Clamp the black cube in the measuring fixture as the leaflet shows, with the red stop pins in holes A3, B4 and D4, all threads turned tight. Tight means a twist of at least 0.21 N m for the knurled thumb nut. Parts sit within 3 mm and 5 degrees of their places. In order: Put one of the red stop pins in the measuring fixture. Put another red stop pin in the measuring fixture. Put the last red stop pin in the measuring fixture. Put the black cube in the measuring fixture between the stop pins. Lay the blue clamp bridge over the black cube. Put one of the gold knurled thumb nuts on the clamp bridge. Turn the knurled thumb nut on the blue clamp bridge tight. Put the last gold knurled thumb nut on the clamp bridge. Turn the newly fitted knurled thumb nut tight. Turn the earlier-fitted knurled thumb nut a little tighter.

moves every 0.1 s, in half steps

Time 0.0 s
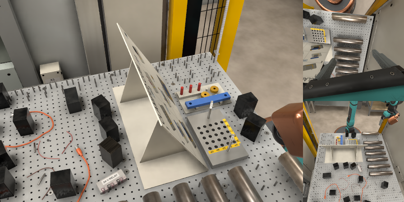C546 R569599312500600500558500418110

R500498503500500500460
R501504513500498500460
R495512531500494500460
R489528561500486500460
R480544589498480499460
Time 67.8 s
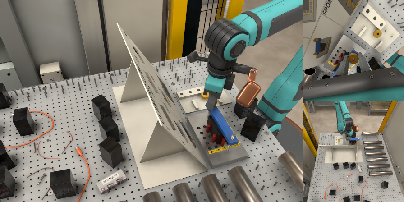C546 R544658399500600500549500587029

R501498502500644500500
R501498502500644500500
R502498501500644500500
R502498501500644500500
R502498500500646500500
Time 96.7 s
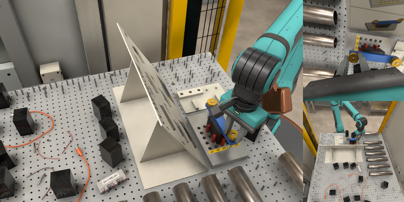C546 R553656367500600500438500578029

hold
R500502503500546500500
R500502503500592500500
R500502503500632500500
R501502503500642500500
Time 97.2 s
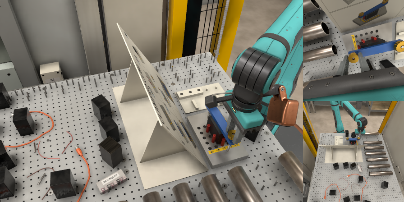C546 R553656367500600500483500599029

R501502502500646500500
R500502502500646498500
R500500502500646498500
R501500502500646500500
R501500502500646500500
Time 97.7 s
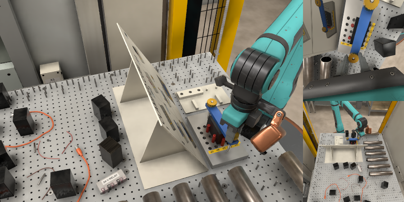C546 R554656367501600500570499572029

R501500501500646503500
R502500501500646500500
R499500502500646500500
R500500502500646500500
R500500502500646500500
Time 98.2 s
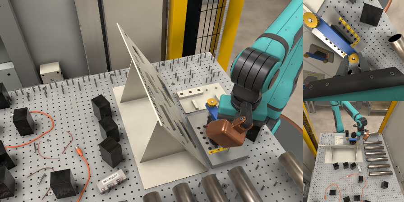C546 R554656367501600499594499465029

R501500502502644501500
R501500502503644501500
R501500502503644500500
R499500502500646500500
R499500502500646500500
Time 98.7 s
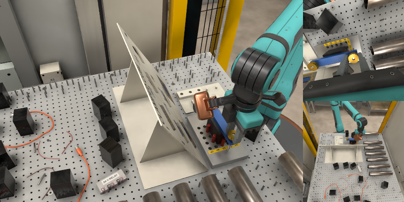C546 R554656367500600499517499401029

R499500502500646500500
R500500502502646500500
R500500502502646500500
R501500502502644499500
R499500503500644500500
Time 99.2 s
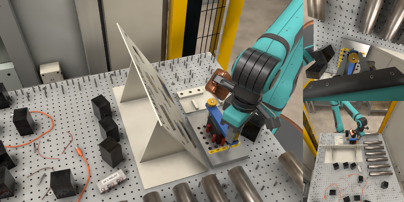C546 R554656367500600499423500436029

R500498503500644500500
R501498503501646498500
R501498503501646498500
R500498502500638498500
R500498502500598500500
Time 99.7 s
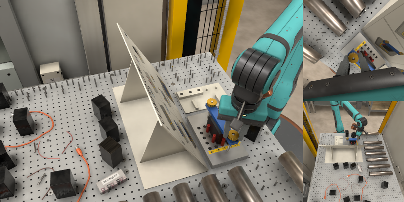C546 R554657367500600500403500524029

R500498502500554500500
hold
hold
hold
hold
R501502502500498500510
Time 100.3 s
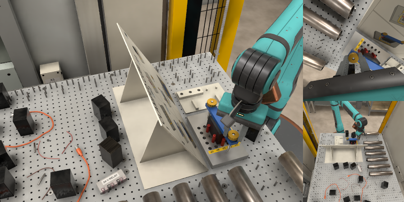C546 R554657367500600500411500546029

R501504502500492500509
R501506502500452500500
R501502502500408500500
R501500502500372500500
R502498501500360500500
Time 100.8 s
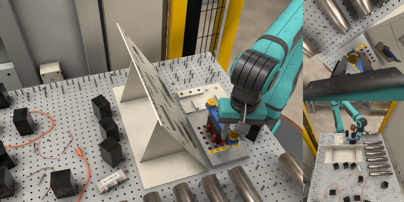C546 R553658367500600500400500497038

R502498500500356500500
R502498500500356502500
R502498501499354502500
R502498501499356502500
R501498501499356501500
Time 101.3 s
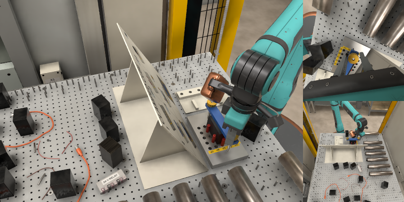C546 R553657367500600500453500412038

R501498502500356500500
R501498502500356500500
R502498502500354500500
R502498502498356502500
R502498500498356501500
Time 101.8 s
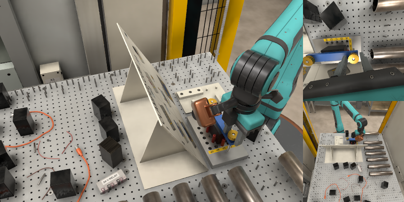C546 R553658367500600500552500415038

R502498501497356501500
R502498501500356500500
R501498502500354500500
R501498502500356500500
R502498501498356501500
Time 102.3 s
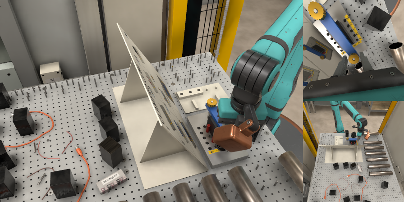C546 R553657367500600500600500503038

R502498502498356500500
R502498502500356500500
R502498501500356500500
R502498501500356500500
R501498501500354500500
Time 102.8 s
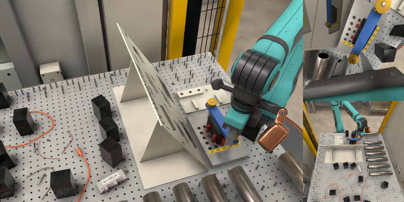C546 R553657367500600500548500588038

R501498502500354500500
R501498502500356500500
R502498500500356500500
R502498500500364500500
R502498500500402500500
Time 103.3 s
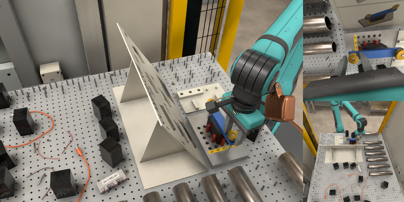C546 R554657367500600499450501586038

R501498503500446500500
hold
R502498501502496501462
hold
hold
